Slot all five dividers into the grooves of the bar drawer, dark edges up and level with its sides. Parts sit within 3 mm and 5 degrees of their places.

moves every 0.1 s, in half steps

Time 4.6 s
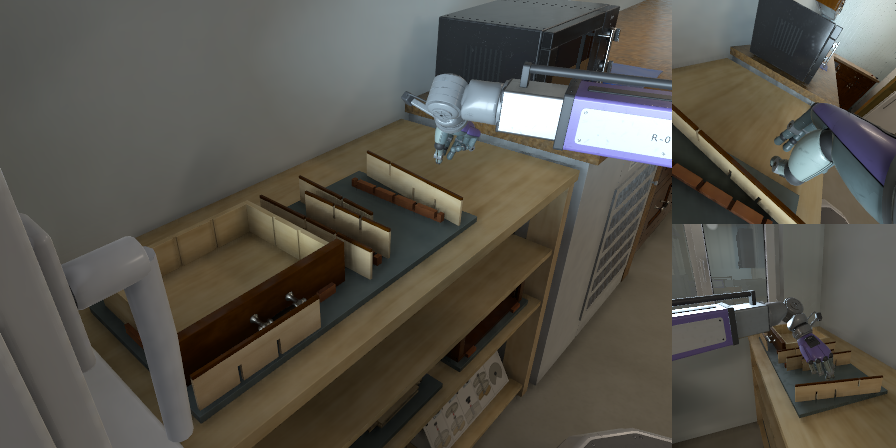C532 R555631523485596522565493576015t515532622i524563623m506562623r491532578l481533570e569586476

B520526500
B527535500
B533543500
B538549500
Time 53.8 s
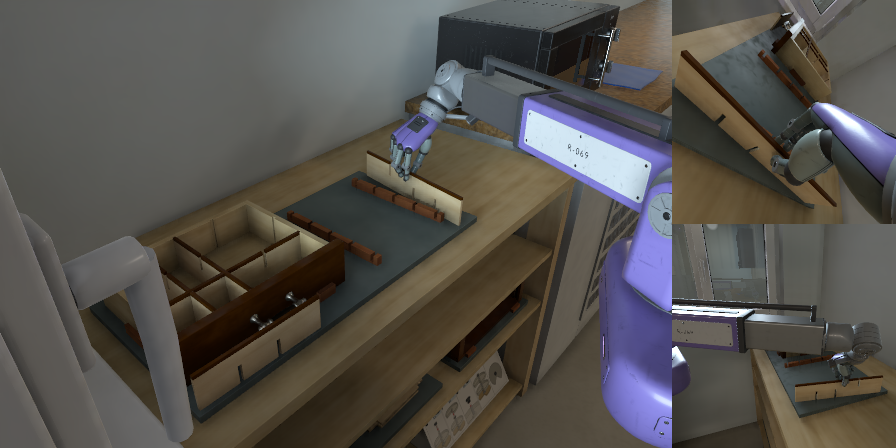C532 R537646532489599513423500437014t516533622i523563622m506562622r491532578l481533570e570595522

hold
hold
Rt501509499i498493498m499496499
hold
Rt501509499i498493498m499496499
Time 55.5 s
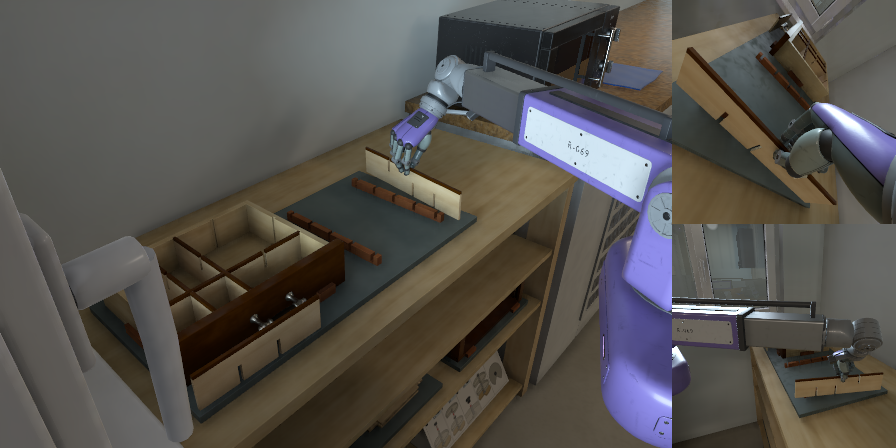C532 R537643532489598513423500437001t516542622i521559621m504558623r491532578l481533570e570592522

R502412499
R502402499
R494404494500502500500
R469424474500512500500
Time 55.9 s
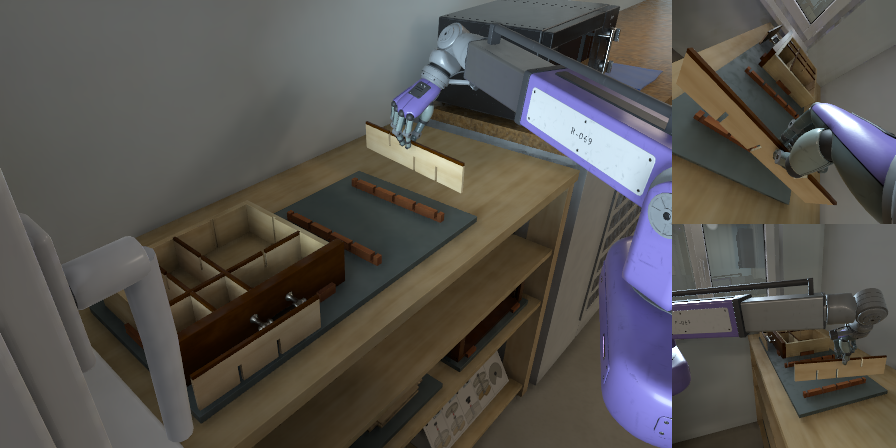C532 R536624531489598514422500437001t516542622i521559621m504558623r491532578l481533570e570577522

R439450449500524500500
R410476427500534500500
R397490417500540500500
R391498411500542500500
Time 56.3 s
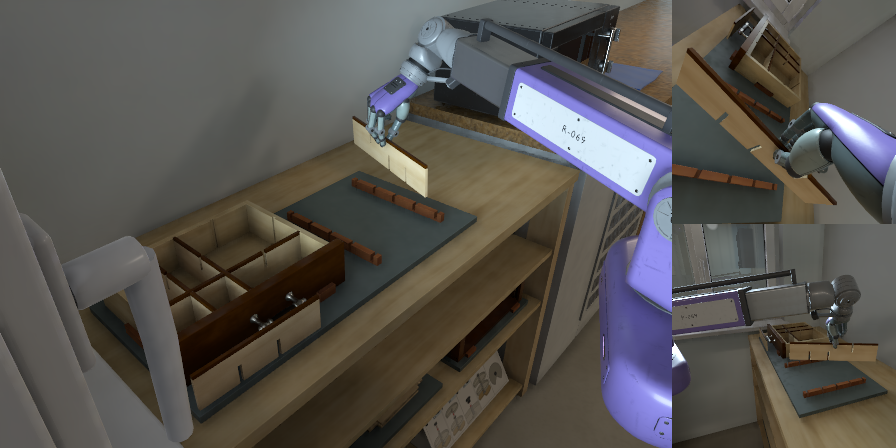C532 R520619518494599515410501456001t516542622i521559621m504558623r491532578l481533570e560572507

R392500410499544503500
R392498410499544503500
R390498409499544503500
R390498409501542502500
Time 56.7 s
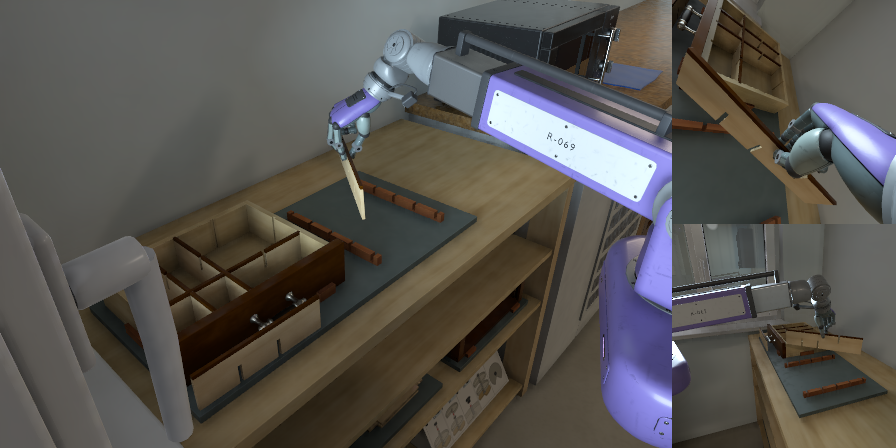C532 R502620504498599516402501480001t516542622i521559621m504558623r491532578l481533570e545572485

R391498411501542502500
R391498411501542502500
R389498412501544502500
R391498411501544502500
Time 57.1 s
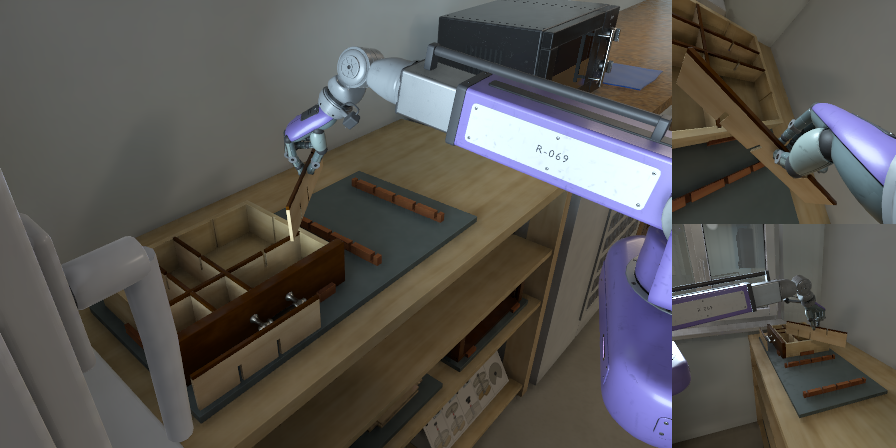C532 R481620487503599516400501508001t516542622i521559621m504558623r491532578l481533570e527572464

R389498412501544502500
R391498411499542503500
R389498412499542503500
R392498413499542503500
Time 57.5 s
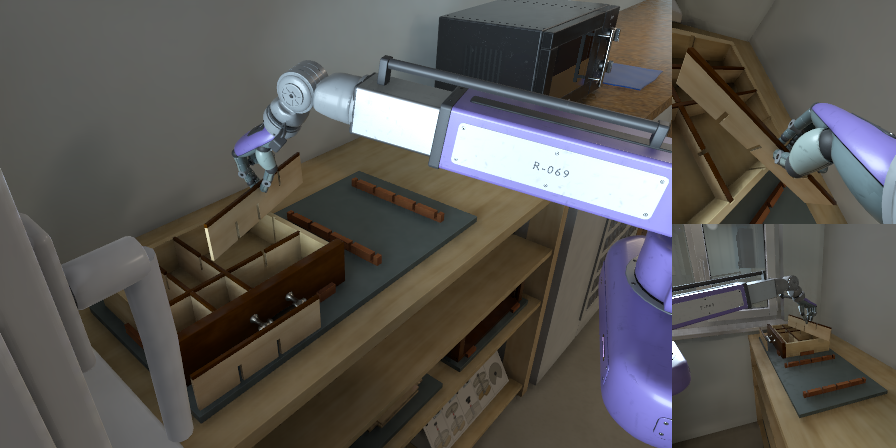C532 R458620468507599515408501539001t516542622i521559621m504558623r491532578l481533570e507572445

R393498414500542500500
R404498421500538500500
R416500432500534500500
R445508455499522503500
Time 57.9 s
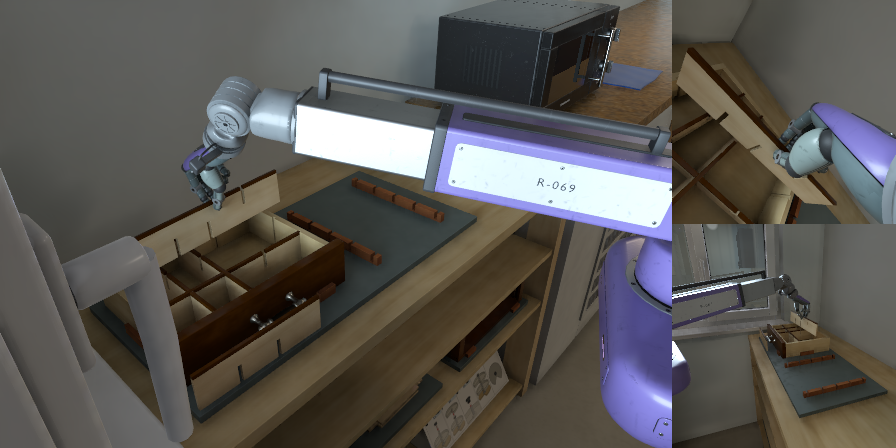C532 R440620454511599513420501560001t516542622i521559621m504558623r491532578l481533570e485572429

R468518473499512503500
R489514490
R498506497
hold
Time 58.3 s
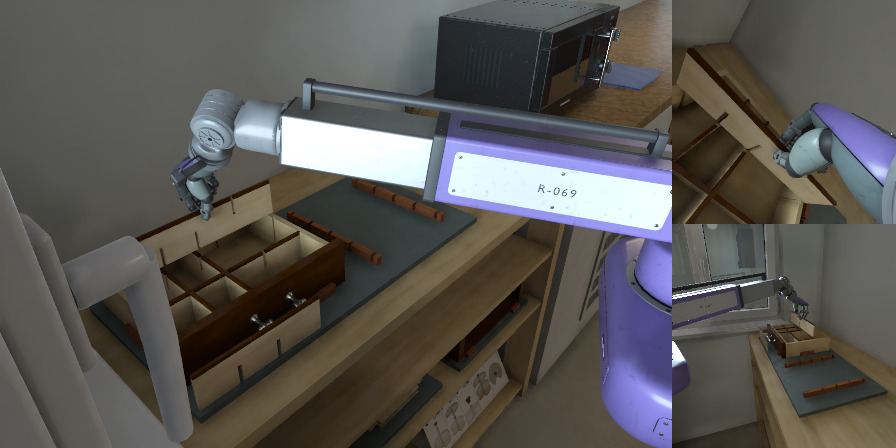C532 R437623451511599512422501563001t516542622i521559621m504558623r491532578l481533570e480574425

hold
R504496502500502500500
hold
hold
R503498501
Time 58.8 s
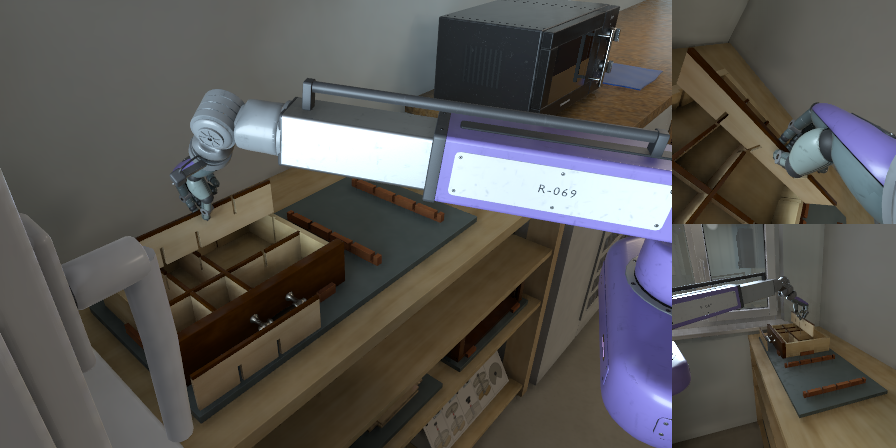C532 R437623451511599512423501563001t516542622i521559621m504558623r491532578l481533570e480574425

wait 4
R504496502
hold
hold
R504496502
hold
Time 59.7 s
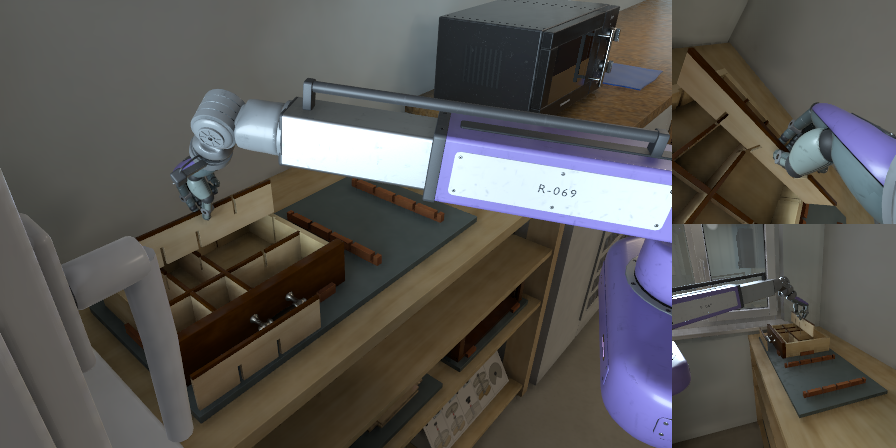C532 R437623452511599512423501563001t516542622i521559621m504558623r491532578l481533570e480574425

hold
R504506500504502502500
R505514497509502506500
R505516497508502505500
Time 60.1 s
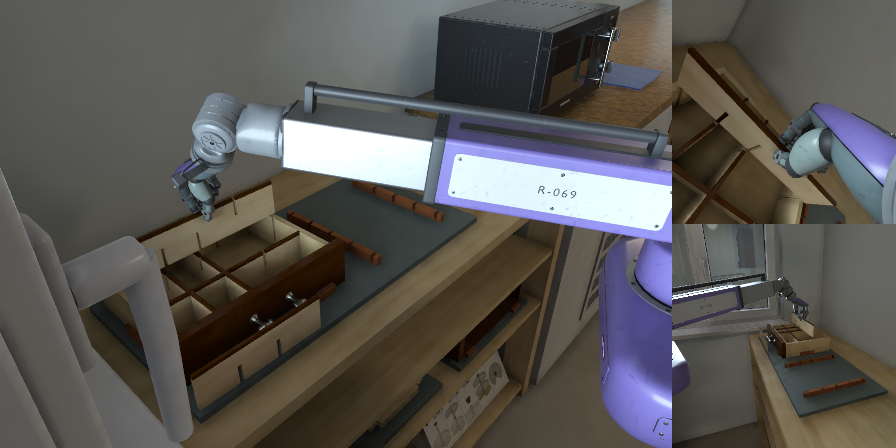C532 R437624452510598514423498564001t516542622i521559621m504558623r491532578l481533570e481576424

R503510498
R503504501
R503504501
R503514501
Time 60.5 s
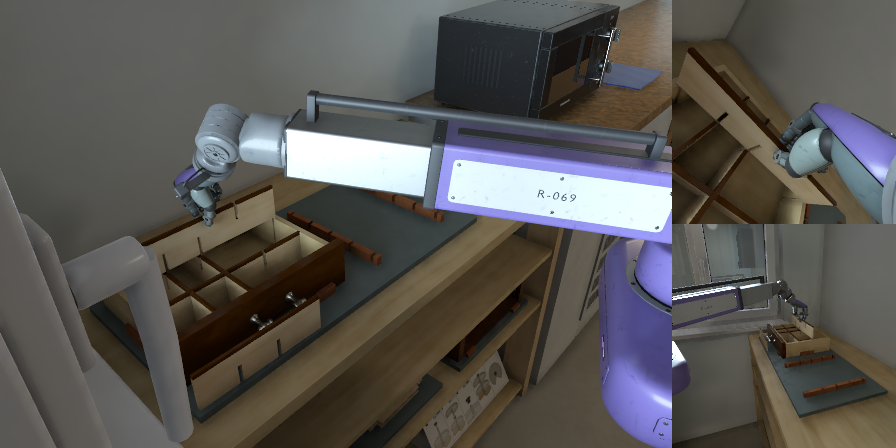C532 R438626451509598516423497564001t516542622i521559621m504558623r491532578l481533570e482578423

R503522501
R501520502
hold
hold
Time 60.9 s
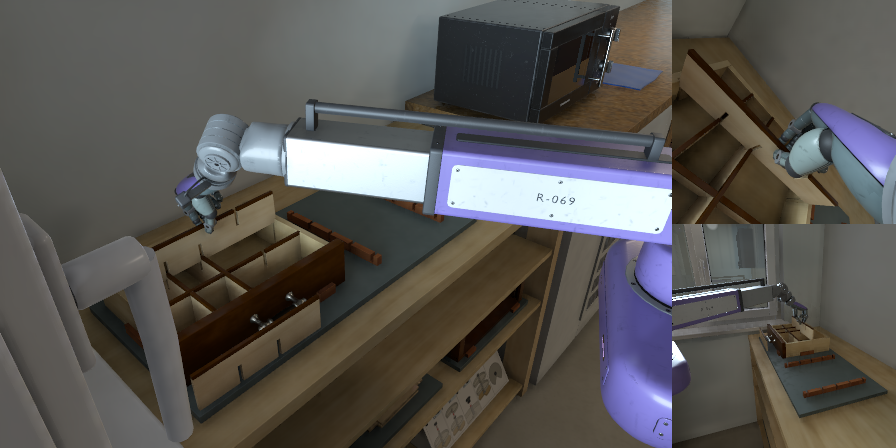C532 R437630451509598516423497564001t516543622i521559621m504558623r491532578l481533570e481581423

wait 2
R503496501
R502496499
hold
R503500501
R503514501
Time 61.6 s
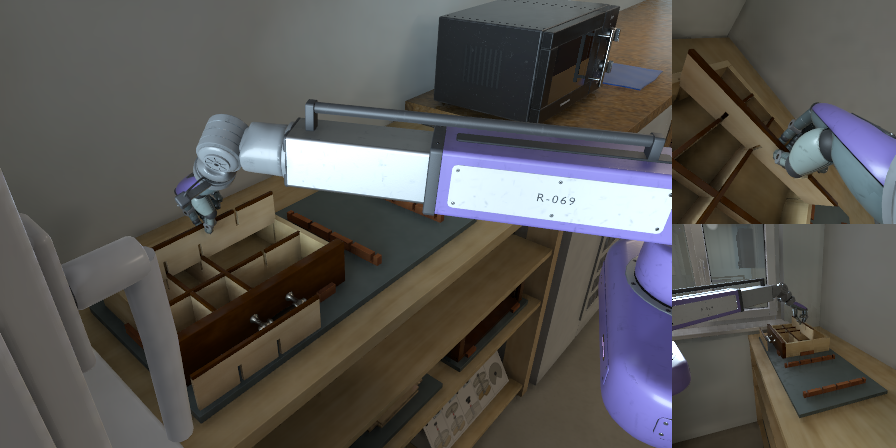C532 R437629451509598516423497564001t516543622i521559621m504558623r491532578l481533570e481581423

R503526501
R503522501
hold
hold
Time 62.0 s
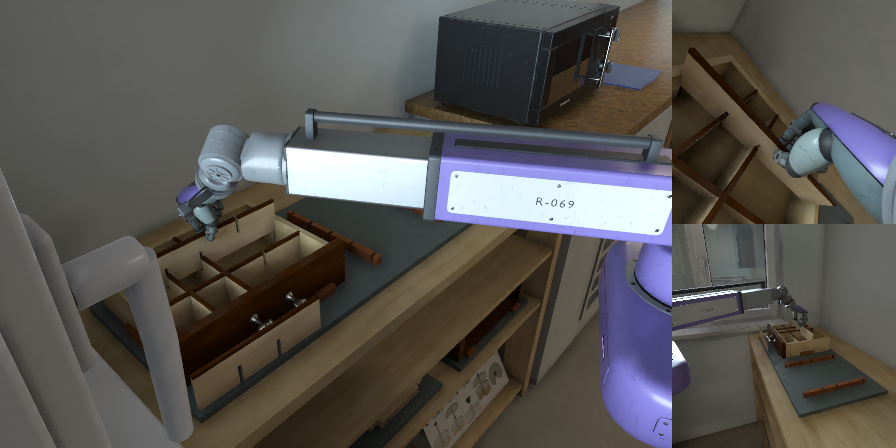C532 R437633451509598516423497564001t516543622i521559621m504558623r491532578l481533570e481585423

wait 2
R501510502
R501522502499500498500
R501520502
hold
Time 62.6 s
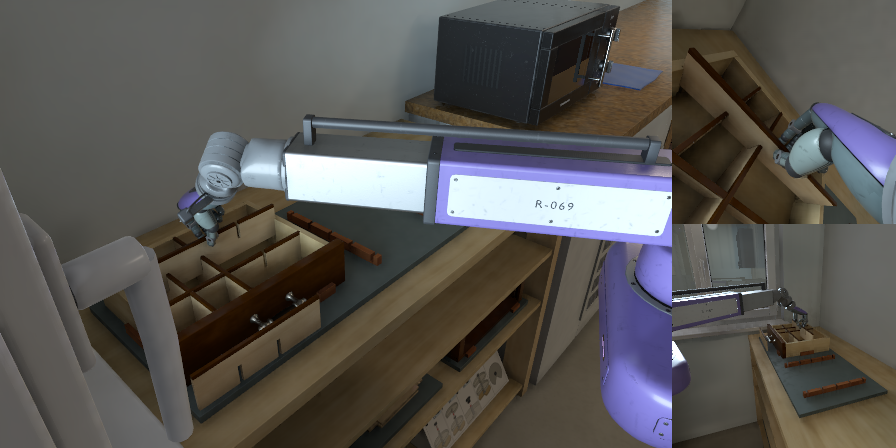C532 R437637451510598516423498564001t516543622i521559621m504558623r491532578l481533570e481587423

R503498501
hold
hold
R503522501
R503544501
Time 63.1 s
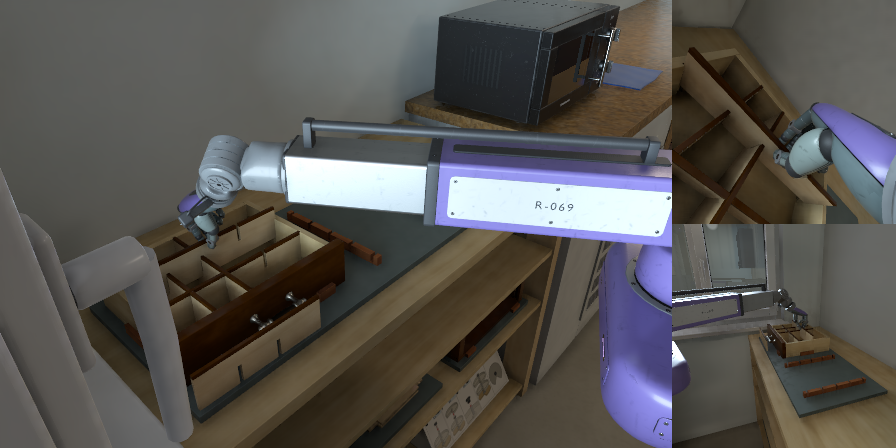C532 R437639451510598515423498564001t516543622i521559621m504558623r491532578l481533570e481588423

R504548500
R502528499
R502512499
hold
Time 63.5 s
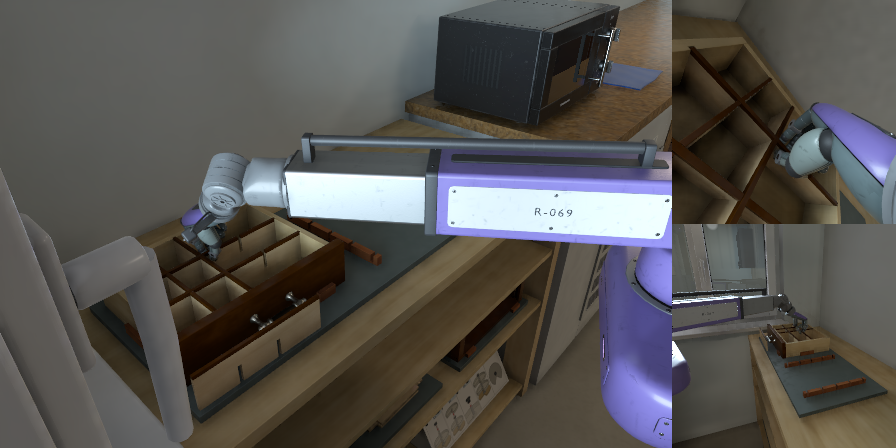C532 R437645451510598516423497564001t515543621i521559621m504558623r491532578l481533570e481594423

R503502501
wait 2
Rt499501499i500496499m500497499
R503500501t500499500i500499500m500499500
Ri500501500m500501500
R503498501
R503496501t500499500i500501500m500501500
R503494501i500501500m500501500
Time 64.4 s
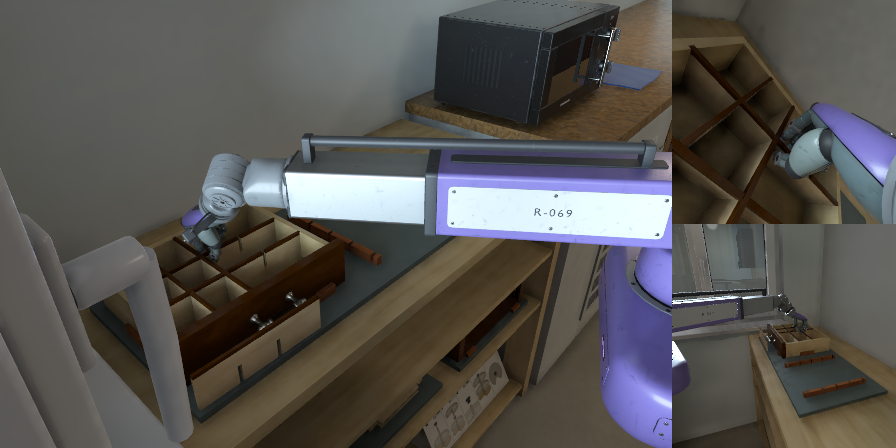C532 R437645451510598516423498564004t515541622i521561622m504560624r491532578l481533570e481594423

Rt500497500i500503500m500503500
R503492501t500498500i500502500
R503472501t500496500i500503500
R503450501t500495500i501504501m502501499
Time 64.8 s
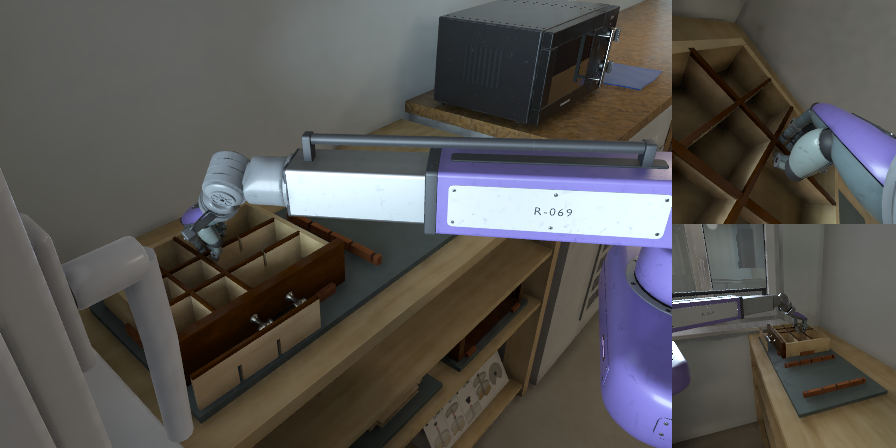C532 R437643451510598515423498564010t515538622i521564622m504563624r491532578l481533570e481593423

R503430501t500495500i502504501m502500499
R501428502i502502501
R503450501m501500500
R501476502i500499500m501500500
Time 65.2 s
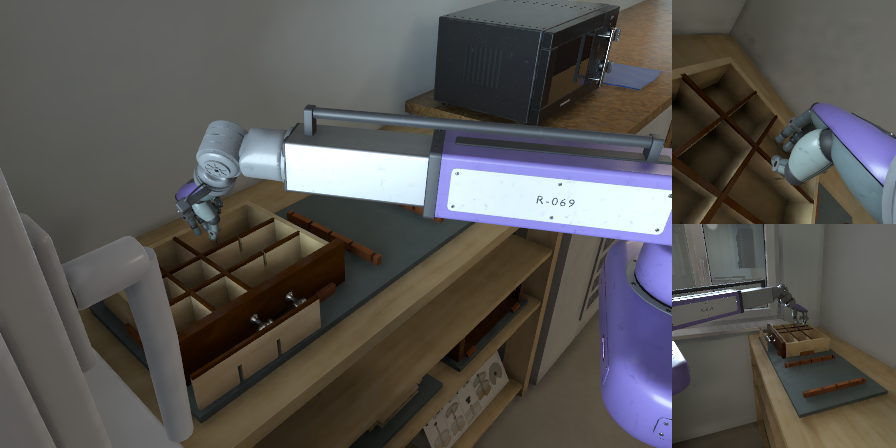C532 R437631451510598515423498564017t515533622i523567623m506563623r491532578l481533570e481583423

R503494501i500498500
Ri500497500
hold
R508498490i500497500
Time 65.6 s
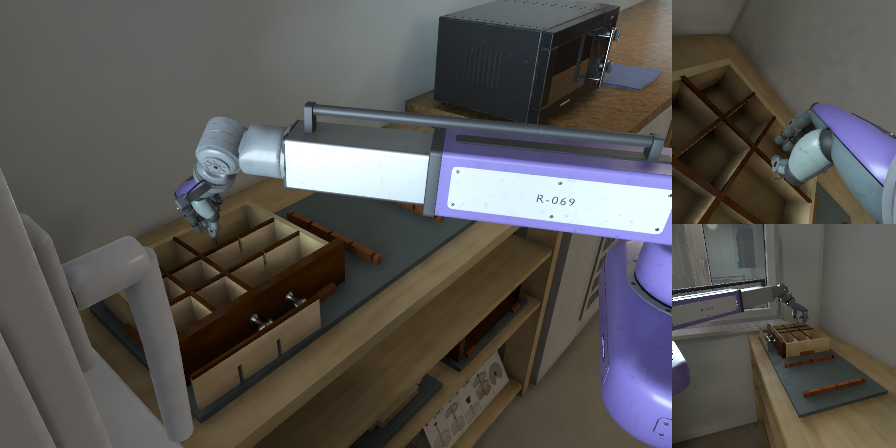C532 R437631451510598515423498564015t515533622i523565623m506563623r491532578l481533570e481582423

R519498471498500501500
R535498444497500502500
R551498417493502504500
R564498400492502505500
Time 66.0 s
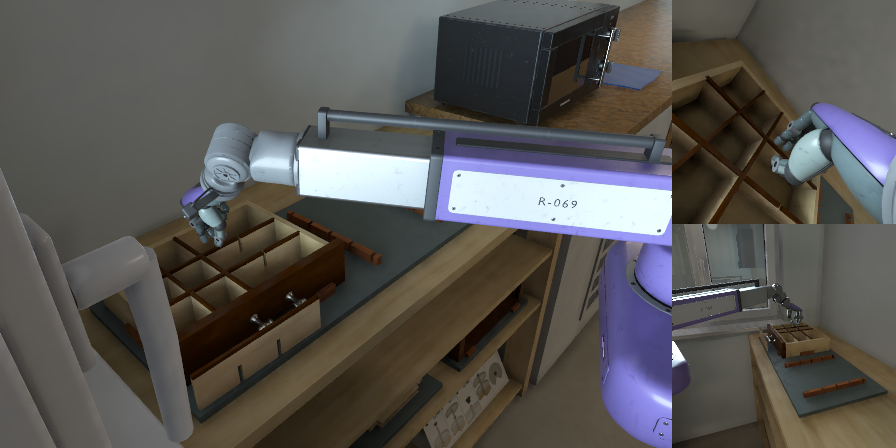C532 R443631442509599514424498564015t515533622i523563623m506563623r491532578l481533570e487582415

R570498386492504505500
R571498385491502504500
R570498386491502504500
R568498387491502504500
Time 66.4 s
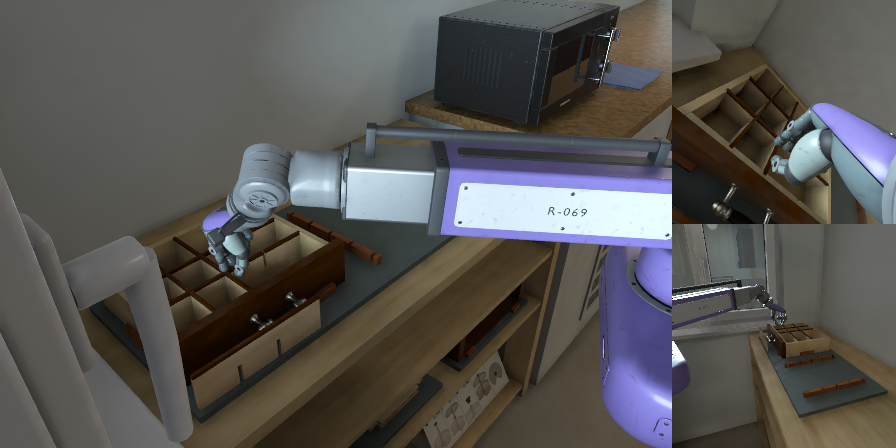C532 R455631420505600508425498566014t515533622i523563623m506563623r491532578l481533570e501582399

R566498391491504504500
R554504411492502503500
R540516436494502502500
R522520464
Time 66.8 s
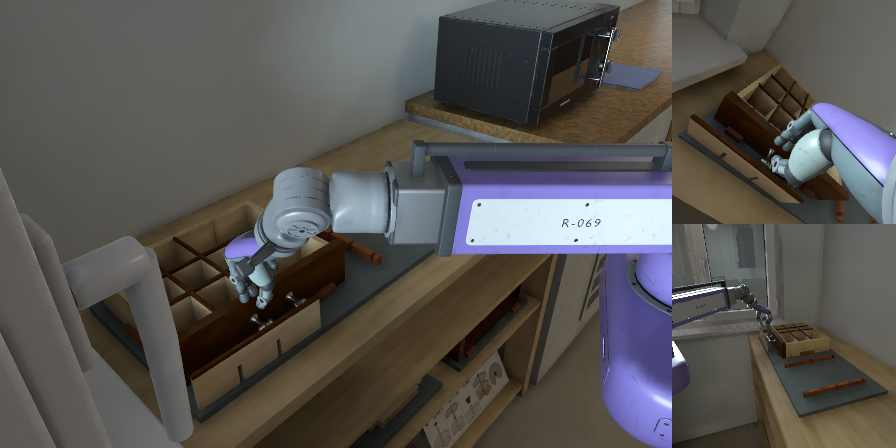C532 R466632402503600504426499567014t515533622i523563623m506563623r491532578l481533570e513583386

R510514486
hold
hold
hold
R501498502
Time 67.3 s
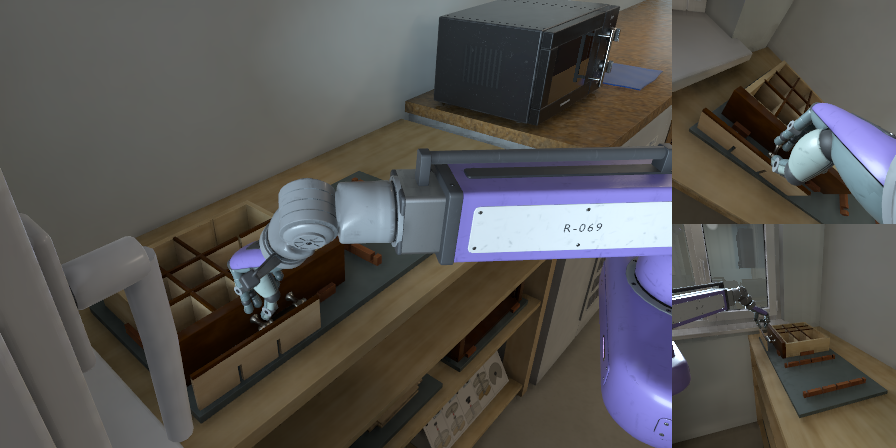C532 R467634400503600503426500567014t515533622i523563623m506563623r491532578l481533570e514584385

hold
hold
R499516498502500496500
R494532494504500495500
R493544493504498495500
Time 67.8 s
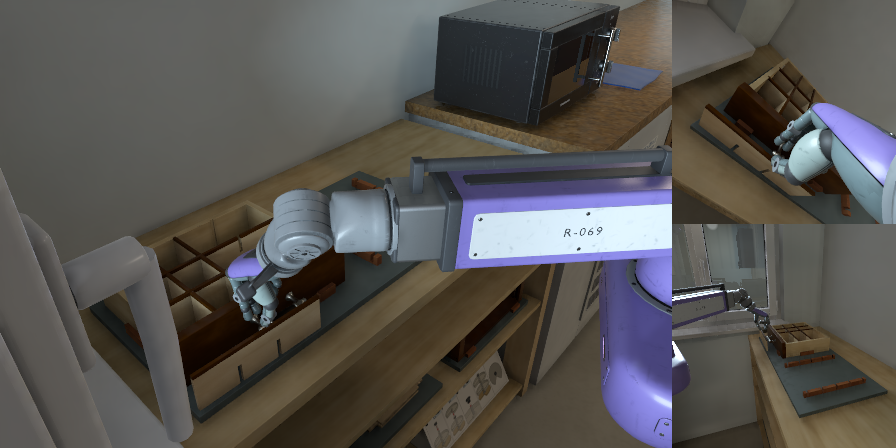C532 R466638400505600505426500567014t515533622i523563623m506563623r491532578l481533570e512586384

R497542495503498498500
R502540499502500499500
R503534501
R501522502
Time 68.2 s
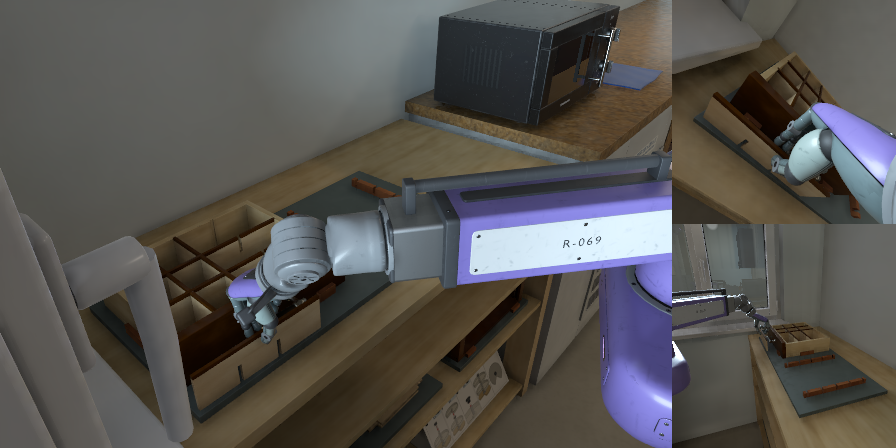C532 R466645399506600506426500567014t515533622i523563623m506563623r491532578l481533570e511593383

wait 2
R503498501
hold
Rt501509499i498492498m498495499
hold
Rt501509499i498492498m499495499
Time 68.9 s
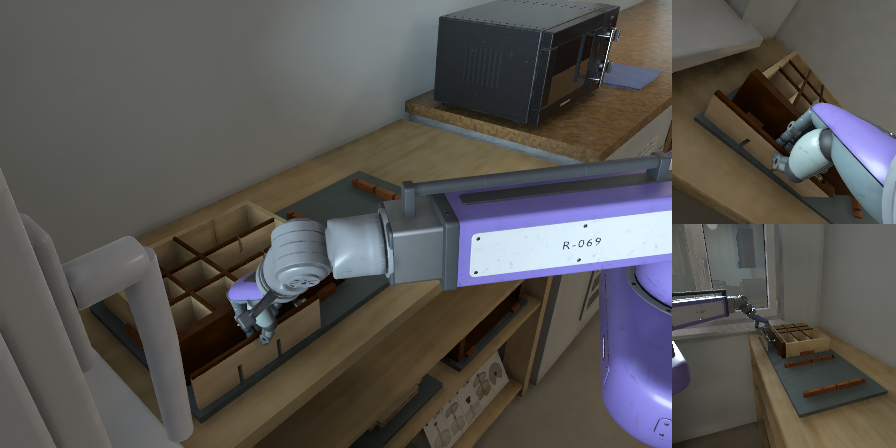C532 R466646399506600506426500567005t516539621i522557622m505559622r491532578l481533570e511594382

Rt501507499i499492498m499495499
Rt502511498m500495499
Rt502513496i499493498m500494498
Rt502515494m500493497
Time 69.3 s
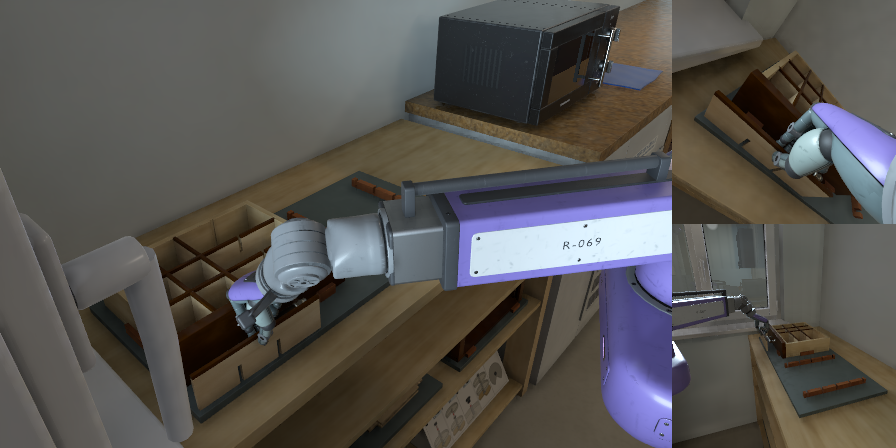C532 R466646399506600506426500567002t516540623i521556621m504556622r491532578l481533570e511594382

Rt502516494m500493496
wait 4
R501500502
hold
hold
R501480502
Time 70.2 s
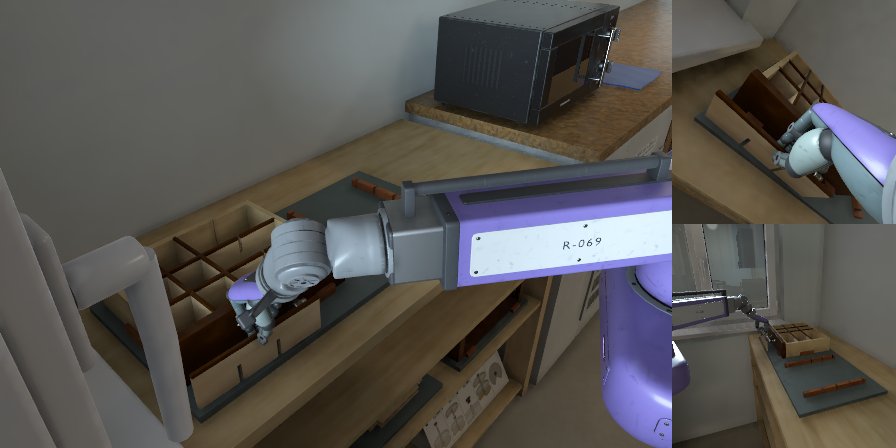C532 R466646399506600506426500567001t516540623i521557622m504556622r491532578l481533570e511594383

R501456502
R501426502
R502410503
R501398502
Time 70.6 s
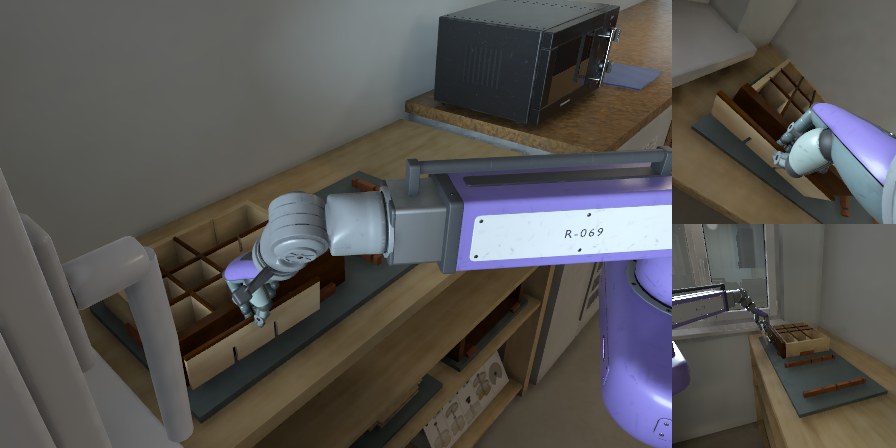C532 R466634399506600506426500567001t516540623i521557622m504555621r491532578l481533570e511585383

R500400507500496500500
R496422534500474500500
R490450566499450498500
R485476595499428498500
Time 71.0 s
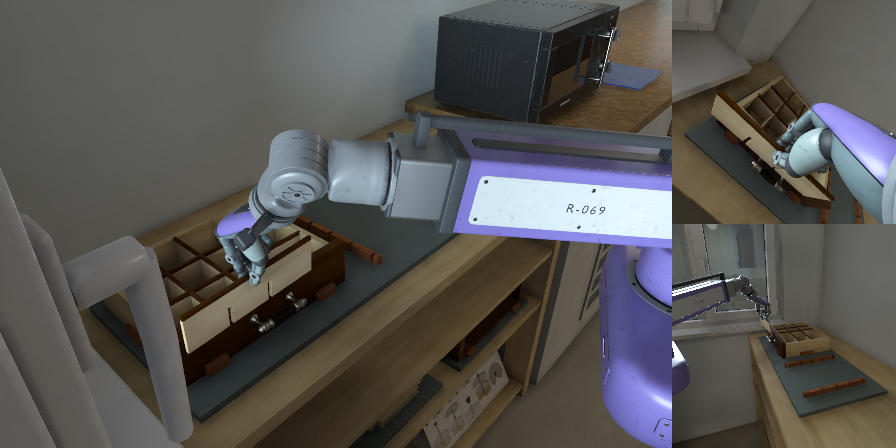C532 R464620404506600507417501555001t516540623i521557622m504555621r491532578l481533570e512573390

R483490606500418500500
R481498612500412500500
R481498614500412500500
R480498617500412500500
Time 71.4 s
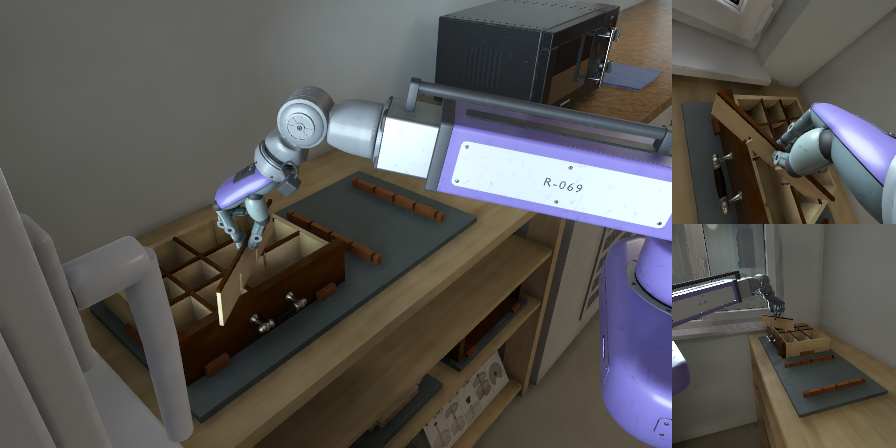C532 R460618424503600509400503503001t516540623i521557622m504555621r491532578l481533570e511571417

R482500616498412501500
R481500614497410499500
R480500613499412498500
R482500605500420500500
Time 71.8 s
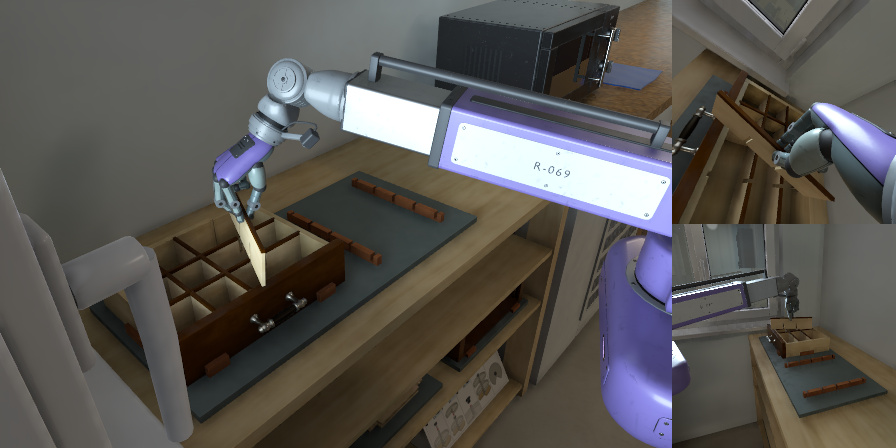C532 R456618446498600508415503447001t516540623i521557622m504555621r491532578l481533570e501571448

R485506588500432500500
R492520558500454500500
R498532530502478499500
R503526508
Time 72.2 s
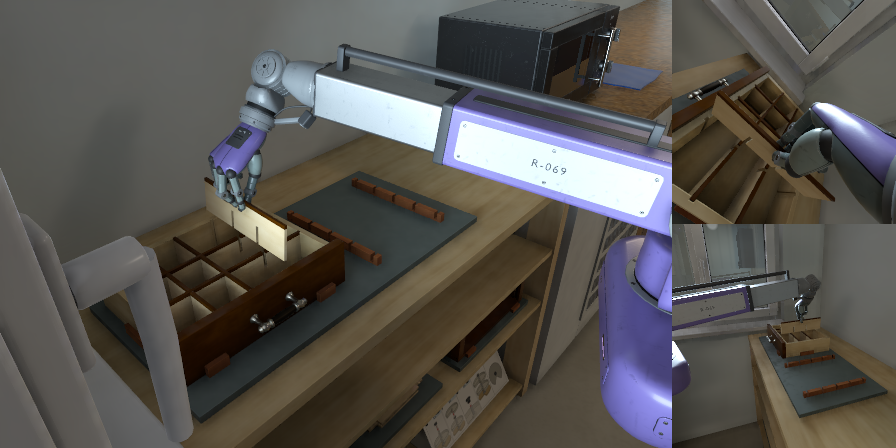C532 R454621458495600507436502423001t516540623i521557622m504555621r491532578l481533570e493573466

hold
R502498499499500498500
hold
hold
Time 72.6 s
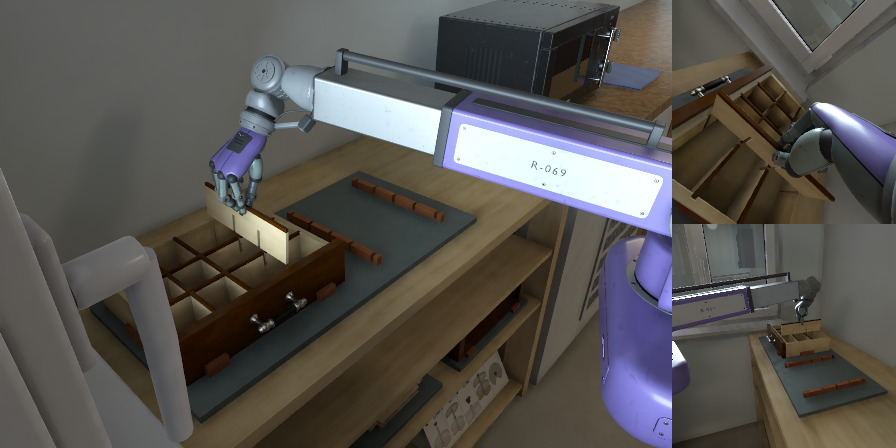C532 R454623458496600507437503422001t516540623i521557622m504555621r491532578l481533570e492574466

hold
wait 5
R501500497505498492500
R500502496509496487500
R500504496507498488500
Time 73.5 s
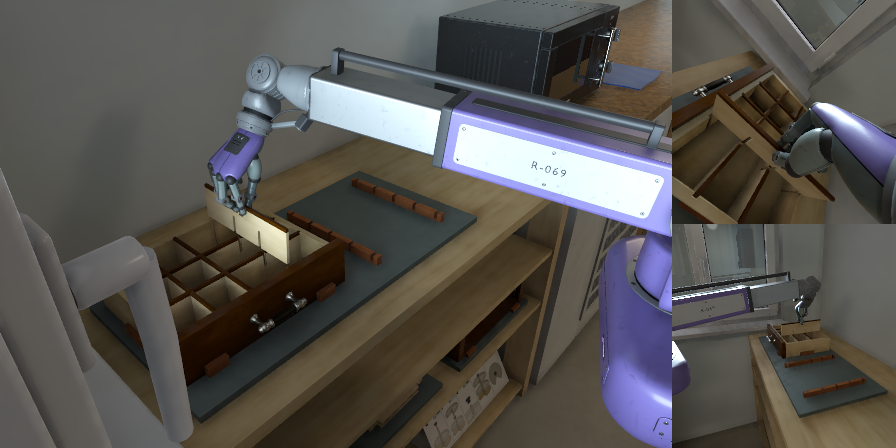C532 R454624458500600509438507422001t516540623i521557622m504555621r491532578l481533570e490574465

R501506497
R503506501501500497500
R503506501
R503514501
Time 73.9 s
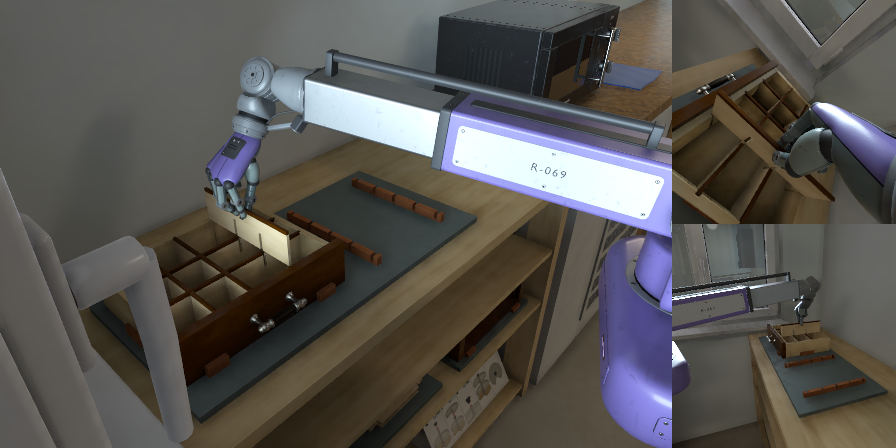C532 R454625458503599511439510422001t516540623i521557622m504555621r491532578l481533570e488574464

R502522499
R502520499
hold
R503498501
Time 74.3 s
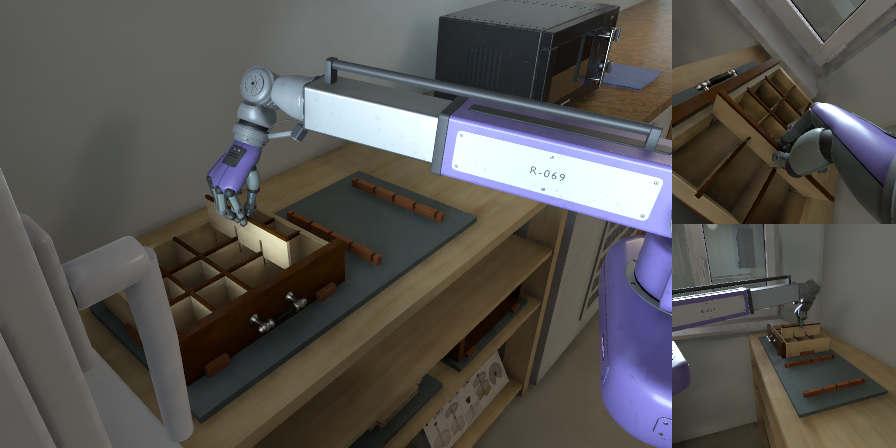C532 R453629458503599511439510422001t516540623i521557622m504555621r491532578l481533570e488578464

hold
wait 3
R501498502
R503498501501500502500
R503500501502500503500
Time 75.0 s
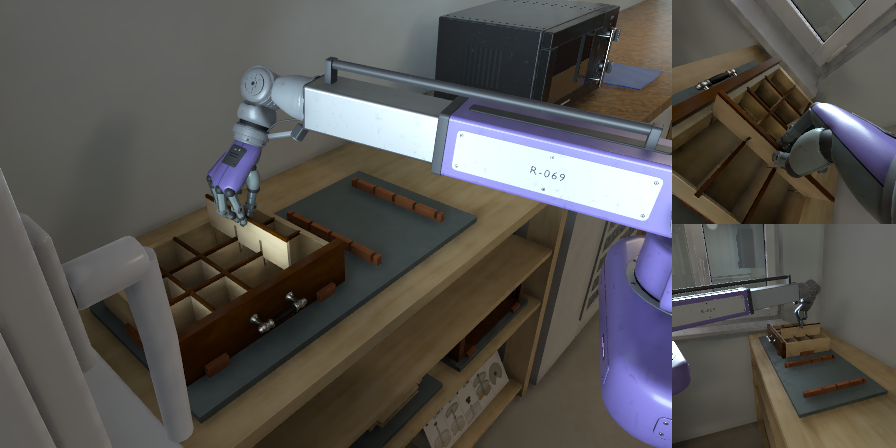C532 R453629458503599511439510422001t516540623i521557622m504555621r491532578l481533570e488577464

R504514500
R503532501
R503544501
R503544501
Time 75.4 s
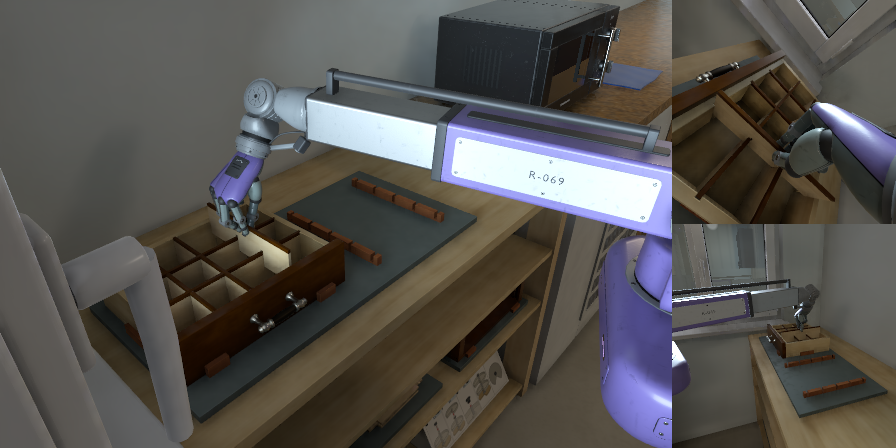C532 R454635458502599512439510422001t516540623i521557622m504555621r491532578l481533570e489582464

R503542501
R503542501
R502534499
R502522499
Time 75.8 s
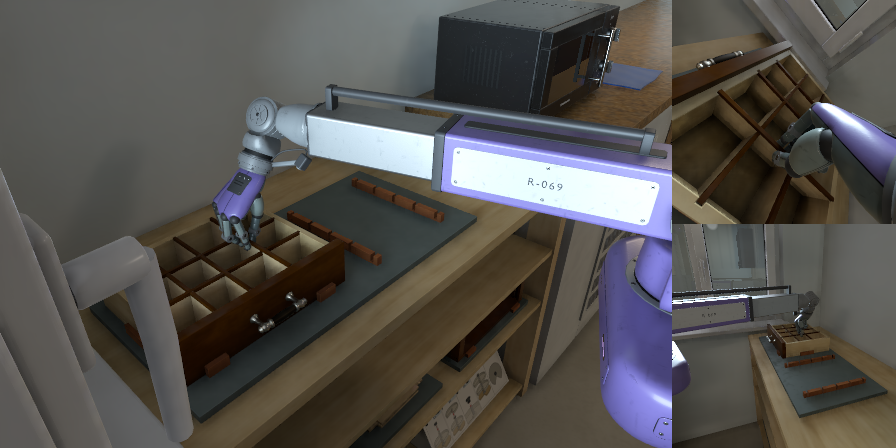C532 R454643458502599512439510422001t516540623i521557622m504555621r491532578l481533570e489589464

R502510499
R503502501
hold
hold
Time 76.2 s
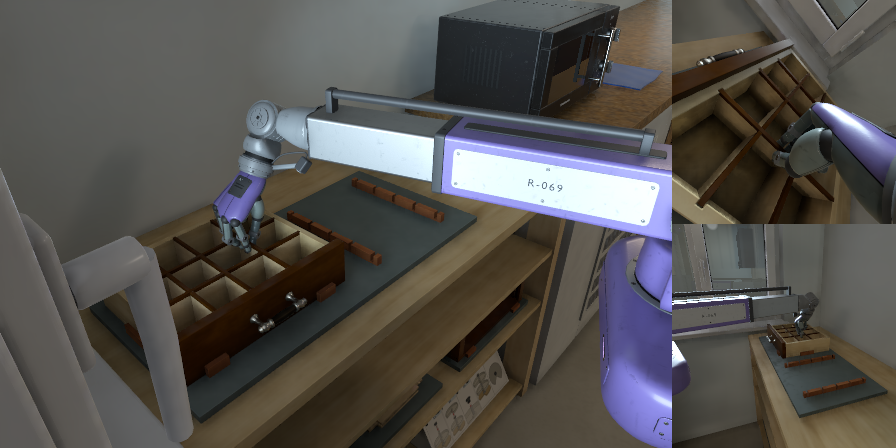C532 R454644458502599512439510422001t516540623i521557622m504555621r491532578l481533570e489590464

Rt500502499i500497499m500497499
Rt499500500i500501500m500501500
R503498501t500499500
R503498501m500501500
Ri500501500m500501500
Rt500499500i500501500m500501500
Rt500495499i500505500m500505500
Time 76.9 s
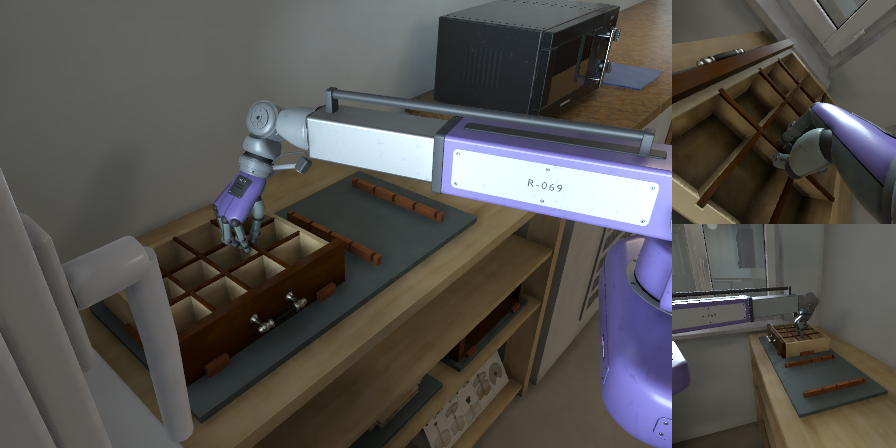C532 R454644458502599512439510422005t516538623i521559622m504557621r491532578l481533570e489590464

Rt500489499i501510501m501510501
Rt500487499i502513501m501514501
Rt500488500i502514501m502514501
Rt499491500i502511500m502511501
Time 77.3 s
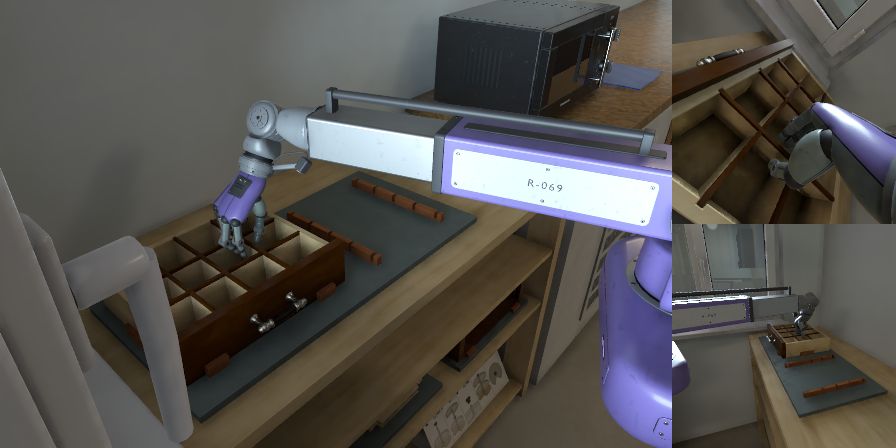C532 R454644458502599512439510422031t516525622i523572623m505571622r491532578l481533570e489590464

Ri501505500m501505501
Rm501501500
Ri500498500
Ri500498500
Ri500498500
